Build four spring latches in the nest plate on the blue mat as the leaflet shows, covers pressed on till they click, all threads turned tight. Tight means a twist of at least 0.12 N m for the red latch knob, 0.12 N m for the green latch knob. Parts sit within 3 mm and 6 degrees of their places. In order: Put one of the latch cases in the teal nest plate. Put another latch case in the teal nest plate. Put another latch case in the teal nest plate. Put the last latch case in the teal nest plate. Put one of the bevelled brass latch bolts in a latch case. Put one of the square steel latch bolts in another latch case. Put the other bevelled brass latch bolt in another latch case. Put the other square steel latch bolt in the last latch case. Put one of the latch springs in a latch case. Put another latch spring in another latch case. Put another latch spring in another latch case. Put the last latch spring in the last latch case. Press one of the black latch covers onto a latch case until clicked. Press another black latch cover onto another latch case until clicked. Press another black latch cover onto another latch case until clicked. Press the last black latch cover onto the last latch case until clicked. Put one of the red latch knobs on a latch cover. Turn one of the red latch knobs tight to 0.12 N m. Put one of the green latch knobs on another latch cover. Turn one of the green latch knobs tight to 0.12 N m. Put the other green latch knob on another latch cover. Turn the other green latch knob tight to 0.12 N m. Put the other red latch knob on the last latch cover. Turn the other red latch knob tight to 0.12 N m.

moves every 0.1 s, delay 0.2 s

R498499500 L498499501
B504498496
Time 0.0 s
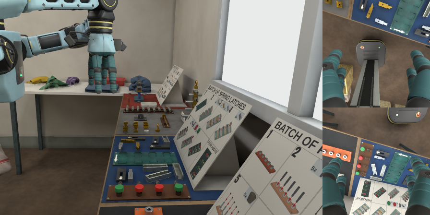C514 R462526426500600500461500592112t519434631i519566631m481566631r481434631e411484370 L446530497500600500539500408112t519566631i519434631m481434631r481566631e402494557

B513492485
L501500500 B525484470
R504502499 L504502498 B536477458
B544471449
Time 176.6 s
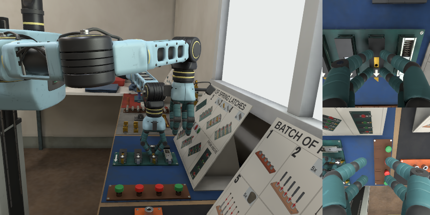C514 R518556428500600499510499401030t519476631i519523631m481523631r481477631e469507370 L498594474501600500600499510010t519513631i519488631m481488631r481514632e463525541

L499501500
hold
hold
hold
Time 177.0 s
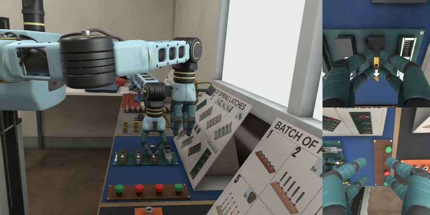C514 R518556428500600499510499401030t519476631i519523631m481523631r481477631e469507370 L498594474500600500600500510010t519513631i519487631m481488632r481513632e463525541

L499499500
hold
hold
hold
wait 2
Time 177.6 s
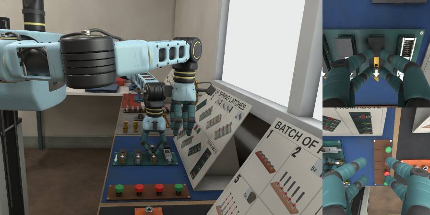C514 R518556428500600499510500401030t519476631i519523631m481523631r481477631e469507370 L498594474500600500600500510010t519513631i519487631m481488632r481513632e463525541

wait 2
Lr500487495
L499500500t500494497i500509496m500509496r500491496
L499501500t500500499i500501498m500501498r500498498
Lt500503500i500497500m500497500r500502500
Li500496500m500496500r500503500
Lm500495500r500503500
Lr500504500
Lt500501500
L499499501m500500501
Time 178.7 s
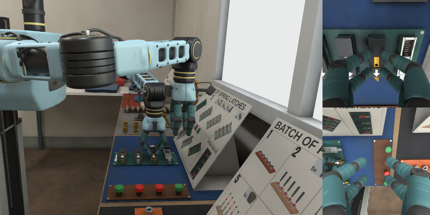C514 R518556428500600500510500401030t519476631i519523631m481523631r481477631e469507370 L498594474500600500600500510015t519516631i519485631m481485631r481515631e463525541

L499496502m500501500r500500501
L500492504500502500500t500501500r500499500
L501490510500509500500
L502490517500518500500
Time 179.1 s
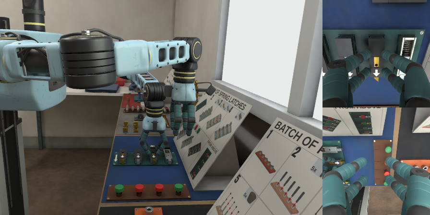C514 R518556428500600500510500401030t519476631i519523631m481523631r481477631e469507370 L498594474500600500600500510016t519516631i519484631m481483631r481518631e463525541

L503491526500531500500
L505492533500541500500t500499500
L506495539500550500500
L507498542500556500500
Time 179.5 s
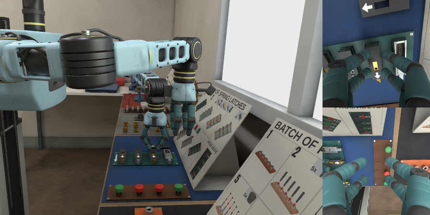C514 R518556428500600500510500401030t519476631i519523631m481523631r481477631e469507370 L499591479500600500600500493017t519517631i519484631m481484631r481517631e462523545

L507501541500559500500
L506503538500560500500
L505504533500557500500
L504505527500553500500
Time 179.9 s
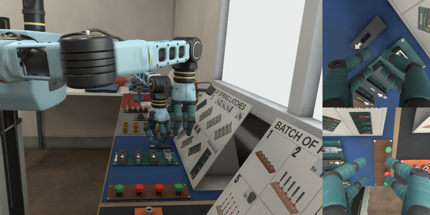C514 R518556428500600500510500401030t519476631i519523631m481523631r481477631e468507370 L502590493500600500573500431016t519516631i519484631m481484631r481517631e459521554

L503505519500544500500
L501505512500534500500
L500504507500520499500
L500502503500510499500
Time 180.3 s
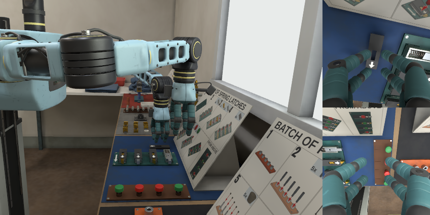C514 R518556428500600500510500401030t519476631i519523631m481523631r481477631e468507370 L503592501500600499524499403016t519516631i519484631m481484631r481517631e456520559

hold
hold
hold
L499500500
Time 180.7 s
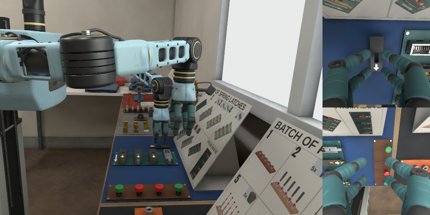C514 R518556428500600499510500401030t519476631i519523631m481523631r481477631e469507370 L503592503500600499511499401016t519516631i519484631m481484631r481517631e455520560

L499502500501500500500
L499506500
L499511500
L499514500
L498513500
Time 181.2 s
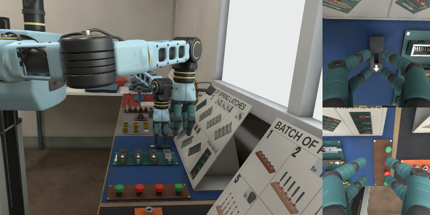C514 R518556428500600499510499401030t519476631i519523631m481523631r481477631e469507370 L504593503500600500511500401016t519516631i519484631m481484631r481517631e455521560

L498510500
L499506500500500500500
hold
L499501500
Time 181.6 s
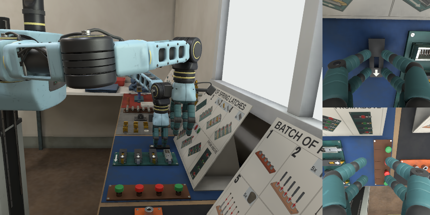C514 R518556428500600499510500401030t519476631i519523631m481523631r481477631e469507370 L503597502500600500511500401016t519516631i519484631m481484631r481517631e455523559

Lt500501500
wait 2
Lt500496500i500505500m500504500r500496500
hold
Li500505500m500505500r500496500
Lt500495500i500506499m500505500r500495500
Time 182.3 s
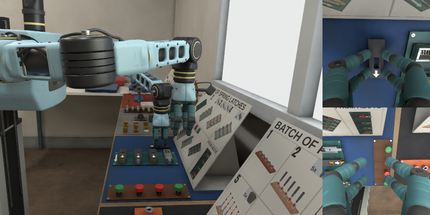C514 R518556428500600499510500401030t519476631i519523631m481523631r481477631e469507370 L504598502500600500511500401014t519515631i519484631m481485631r481516631e456523559

Lt500501500i500506499m500505500r500495500
Li500506500m500500499r500501500
Lt500497498i500505498m500504498r500496498
Lt500493498i500509496m500509496r500491496
Lt500490497i500512494m500512495r500487495
hold
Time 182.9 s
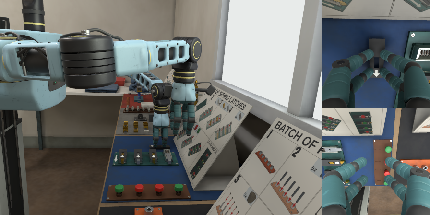C514 R518556428500600499510499401030t519476631i519523631m481523631r481477631e469507370 L503598503500600500511500401010t519514631i519488632m481488631r481514631e456523559

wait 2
L499501500
hold
L499498500
L499495500
L499490500
L499484498
L501480494500495500500
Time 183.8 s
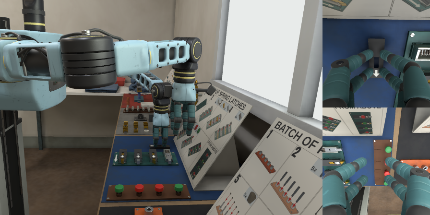C514 R518556428500600499510500401030t519476631i519523631m481523631r481477631e469507370 L504597502500600500511500401010t519513631i519487632m481487631r481513631e456523559

L503479487500488500500
L506481478500477500500
L509486470500465500500
L510491466500454500500e516498469
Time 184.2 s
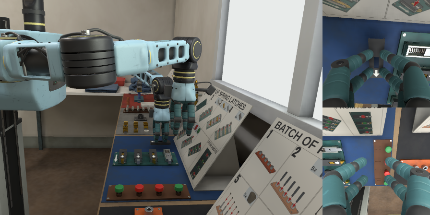C514 R518556428500600499510499401030t519476631i519523631m481523631r481477631e468507370 L504591500500600500519500402010t519513631i519487632m481487631r481513631e456521558

L511495463499446500500
L511498464499442500500
L510501466500440499500
L508503470500441499500
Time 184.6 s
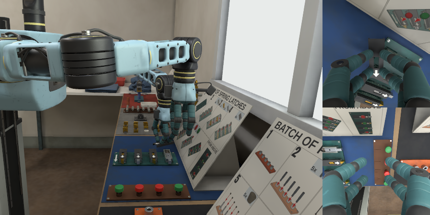C514 R518556428500600499510499401030t519476631i519523631m481523631r481477631e469507370 L508588489499600500565500424010t519513631i519487632m481487631r481513631e461520550

L507504474500444499500
L505504481500450499500
L503505487500460499500
L501504493500472499500
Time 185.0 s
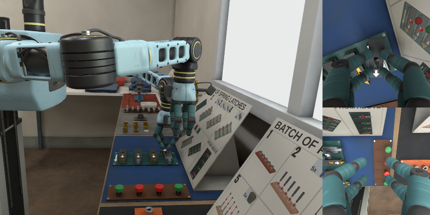C514 R518556428500600499510499401030t519476631i519523631m481523631r481477631e469507370 L511590479500600500598500479010t519513631i519487632m481487631r481513631e464522539

L500502497499484500500
hold
hold
hold
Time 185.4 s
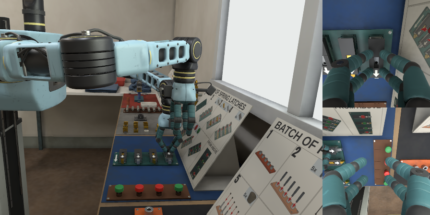C514 R518556428500600500510500401030t519476631i519523631m481523631r481477631e469507370 L512591476500600500600500510010t519513631i519487632m481487631r481513631e464523536

hold
L498502500
L498504500501501499500
L499505501
L499505501
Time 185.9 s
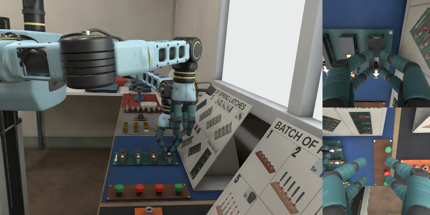C514 R518556428500600500510500401030t519476631i519523631m481523631r481477631e468507370 L512591476500600499599500511010t519513631i519487632m481487631r481513631e464523536

L499506501500500500500
L499507501
L499507501
L499508501
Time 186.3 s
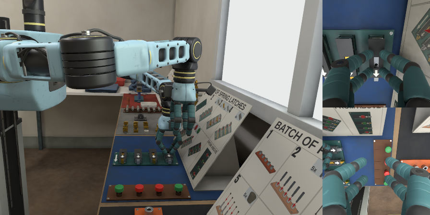C514 R518556428500600500510500401030t519476631i519523631m481523631r481477631e468507370 L512593476500600500599500510010t519513631i519487632m481487631r481513631e464524535

L499510501
L499511501
L499512501
L499510501
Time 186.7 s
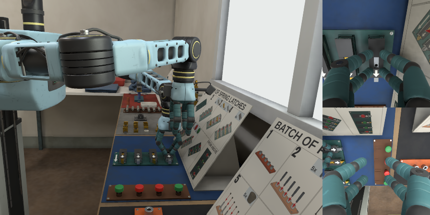C514 R518556428500600500510500401030t519476631i519523631m481523631r481477631e469507370 L512594476501600500599499510010t519513631i519487631m481487631r481513631e464524535

L499505500
L499501500
L499500500
hold
hold
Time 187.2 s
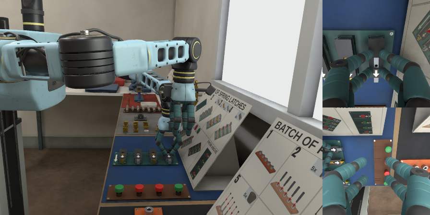C514 R518556428500600500510500401030t519476631i519523631m481523631r481477631e469507370 L512594476500600500599500510010t519513631i519487631m481487631r481513631e464524535

hold
L499499500
hold
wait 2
R496502499500495500500 L498500501t500492497i500512495m500512495r500489495
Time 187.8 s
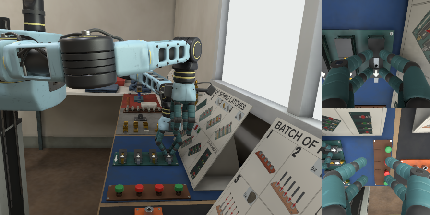C514 R518556428500600500510500401030t519476631i519523631m481523631r481477631e469507370 L512594476500600500599500510010t519513631i519487631m481487631r481513631e464524535

R494505497500490501500 Lt500498498i500505497m500505497r500496497
R490509494500484503500 Lt500506499i500495499m500495499r500505499
R486512491499478504500 L499499501t500510500i500490500m500490500r500510500
R481516488498473505500 L499494501t500511501i500488501m500489501r500511501
R477519485498470505500 L499489502500501500500t500506501i500492501m500492501r500508501
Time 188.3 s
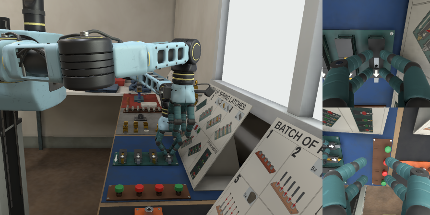C514 R517557427499600500517500401030t519476631i519523631m481523631r481477631e468508369 L512594476500600500599500510010t519513631i519487631m481487631r481513631e464524535

R474523483497468505500 L498482507500506500500t500502500i500497500r500503500
R472526481497468505500 L497476513500512500500m500499500
R471528482496468505500 L497470523500521500500
R471530482496468505500 L496467532500528500500
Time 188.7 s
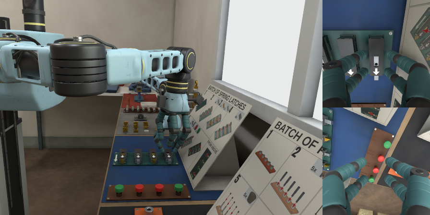C514 R510564422494600496549500413030t519476631i519523631m481523631r481477631e465510364 L512591477500600500600500509030t519523631i519477631m481477631r481523631e464523536

R473532483495467504500 L495464540500535500500
R474533483495467504500 L494462545500539500500
R475531485495467504500 L494460548500541501500
R477528486495468503500 L494461550500542501500
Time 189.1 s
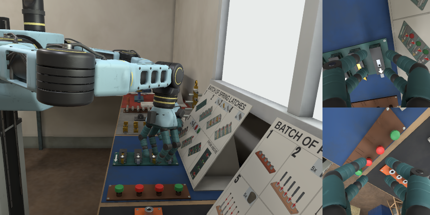C514 R501574416492599489577499437030t519476631i519523631m481523631r481477631e461514360 L511581486501600500598499481030t519523631i519477631m481477631r481523631e463518545

R480524488495469502500 L493464552501542501500
R483520490495472502500 L494467554501542500500
R487515493495476501500 L494472552501543500500
R490511495496482501500 L494475549500542501500
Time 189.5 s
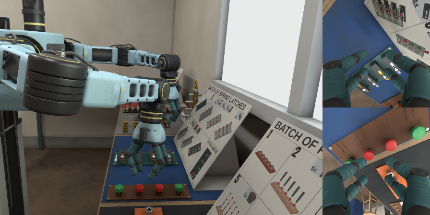C514 R494583411494598481595500469030t519476631i519523631m481523631r481477631e458516357 L509568501501600499579499439030t519523631i519477631m481477631r481523631e457512558

R494506497498489500500 L494479542500541501500
L495482535501537501500
L496487526501531500500
R499500500 L497491519501524500500
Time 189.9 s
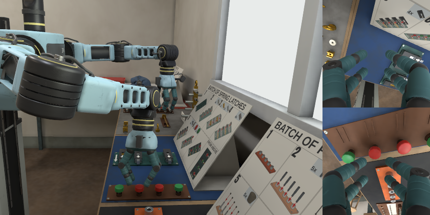C514 R490588409498597476600500492030t519476631i519523631m481523631r481477631e457518356 L508560517501600499542499409030t519523631i519477631m481477631r481523631e450509568

L498494511500515500500
hold
hold
hold
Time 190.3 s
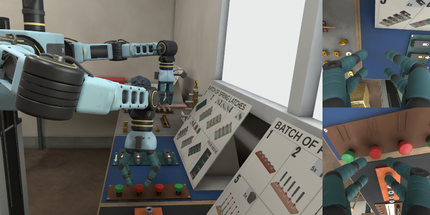C514 R490588409499597476600500493030t519476631i519523631m481523631r481477631e457518356 L507556525500600500513500401030t519523631i519477631m481477631r481523631e447508572

hold
R498503500
R498506501499499501500e504498503
R498511501
R499514500
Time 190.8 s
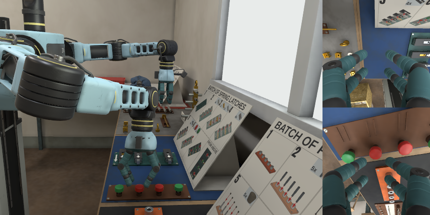C514 R490588409499597476600500493030t519476631i519523631m481523631r481477631e457518356 L507556525500600499511499401030t519523631i519477631m481477631r481523631e446508572

R499513500500500500500
R499511500
hold
hold
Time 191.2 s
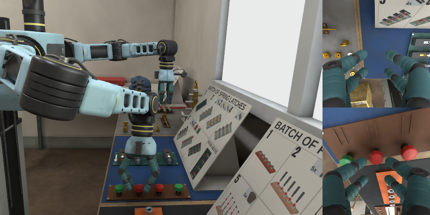C514 R490592409498597475600501494030t519476631i519523631m481523631r481477631e458518357 L507556525500600499511499401030t519523631i519477631m481477631r481523631e446508572

hold
hold
Rt500504501i500494500m500495500r500505500
hold
Rt500504500i500494500m500495500r500505500
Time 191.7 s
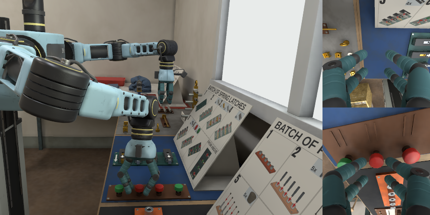C514 R490594409498597475600501494030t519476631i519523631m481523631r481477631e458519357 L507556525500600499511499401030t519523631i519477631m481477631r481523631e446508572

Rt500506500i500495500m500495500r500505500
Rt500504499i500495498m500496499r500503499
Rt500508497i500488495m500490496r500510496
Rt500511495i500480491m500484493r500516493
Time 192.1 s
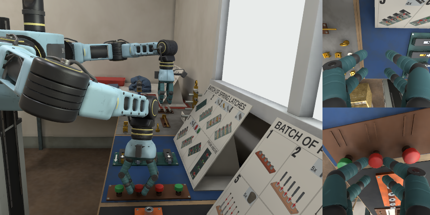C514 R490594409498597475600501494021t519480631i519518632m481518631r481482631e458519357 L507556525500600500511499401030t519523631i519477631m481477631r481523631e446508572

Rt500512495i500479491m500484493r500516493
R499499500t500513495i500479491m500488495r500512495
R499494500m500493497r500507497
R498488502500499500500
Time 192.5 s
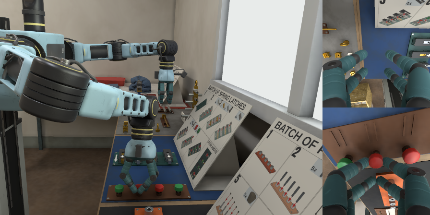C514 R490594409498597475600501494018t519482630i519517631m481506627r481493626e458519357 L507556525500600500511499401030t519523631i519477631m481477631r481523631e446508572

R497482507500495500500
R496478515500489500500
R493480528500482500500
R491483540500475500500 L499500501
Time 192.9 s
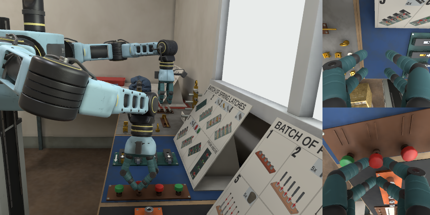C514 R490591409498597475600500495018t519482630i519517631m481506627r481494627e458518357 L507556525500600500511499401030t519523631i519477631m481477631r481523631e446508572

R488487550500469500500
R486490557500465500500
R485492561500463500500
R485495562500462500500
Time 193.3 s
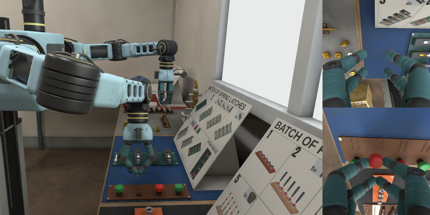C514 R488586418504597475599500516018t519482630i519517631m481506627r481494627e463517362 L507556525500600500511500401030t519523631i519477631m481477631r481523631e446508572

R485500562501462500500
R485504562501462500500
R486507558501462500500
R487507553501462500500
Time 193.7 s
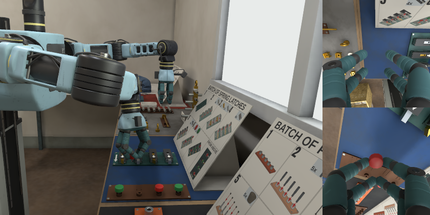C514 R484583441515597479581501559018t519482630i519517631m481506627r481494627e472517377 L507556525500600500511500401030t519523631i519477631m481477631r481523631e446508572

R489507545501464500500
R491506537501466500500
R493506526501472500500
R495506517501478500500
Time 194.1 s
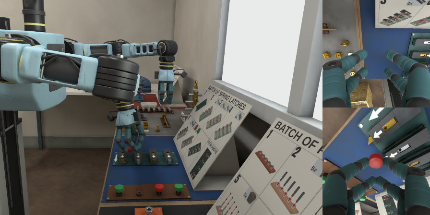C514 R480586459522597487549501587018t519482630i519517631m481506627r481494627e477518392 L507556525500600499511499401030t519523631i519477631m481477631r481523631e446508572

R497505509501487500500
R498503503501493500500
hold
hold
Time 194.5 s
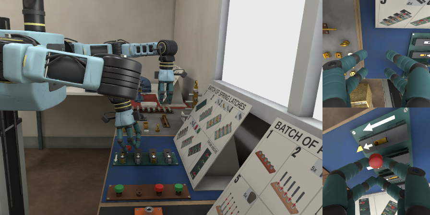C514 R479588467524597493524501597018t519482630i519517631m481506627r481494627e478518397 L507556525500600499511499401030t519523631i519477631m481477631r481523631e446508572

L499499499
R500499500
R497499500
R493499501
R490500501
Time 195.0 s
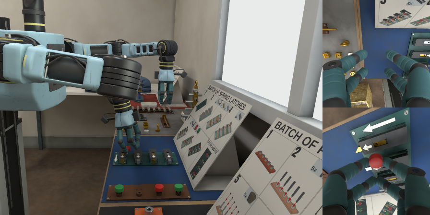C514 R479588467524597494522500598018t519482630i519517631m481506627r481494627e478518396 L507556525500600499511499401030t519523631i519477631m481477631r481523631e446508572

R488501501
R490502501
R493503501
R496504500
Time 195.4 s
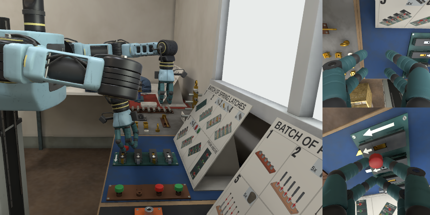C514 R476588467524597494522500598018t519482630i519517631m481506627r481494627e478518397 L507556525500600499511499401030t519523631i519477631m481477631r481523631e446508572

R498505499
R498505499
R498504499
R499503499
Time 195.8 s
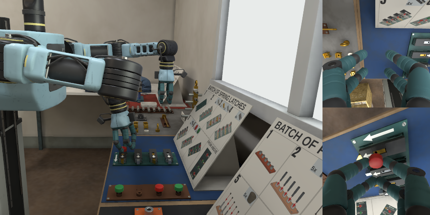C514 R475589468524597494522500598018t519482630i519517631m481506627r481494627e478519398 L507556525500600499511499401030t519523631i519477631m481477631r481523631e446508572

hold
hold
hold
hold
